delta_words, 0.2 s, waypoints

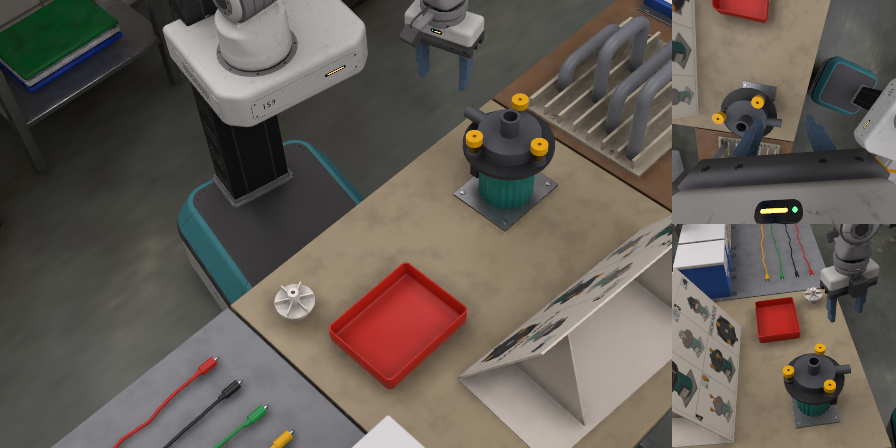R 69 1096 1151, -1 100 0, -85 -1 52, 60. Camera 1368, -7 78 62, 100 9 0

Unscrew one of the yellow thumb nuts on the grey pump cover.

R right 55 down 13 near 2 cw 12
